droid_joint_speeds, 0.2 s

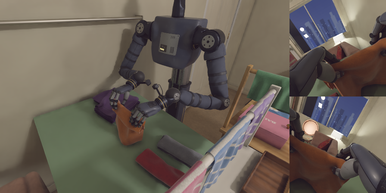R joints 17 22 -58 119 -34 -72 75, 500 -33 971, 55 16 -82, 84 -14 53, 16, tips 15 32 124, 21 63 126, 4 63 125, -13 59 122, -27 59 109. L joints 2 26 -25 120 6 -41 33, 523 105 971, 47 -32 -82, -84 14 -53, 9, tips 16 -31 125, 22 -57 127, 4 -55 128, -13 -49 123, -27 -49 109. Torso joints 789. Base. Camera 909 486 1441, -66 -54 -53, -65 76 3

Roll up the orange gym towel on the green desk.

[-0.07, 0.02, -0.12, 0.13, 0.04, -0.19, 0.02, 0.99, 0.000, 0.000, 0.000, 0.000, 0.000, 0.000, 0.000, 0.000, 0.000, 0.000, 0.000, 0.000, 0.000, 0.000, 0.000, -0.16, 0.16, -0.04, 0.17, -0.04, -0.09, 0.17, 1.00, 0.000, 0.000, 0.000, 0.000, 0.000, 0.000, 0.000, 0.000, 0.000, 0.000, 0.000, 0.000, 0.000, 0.000, 0.000, -0.001, 0.000, 0.000, 0.00]
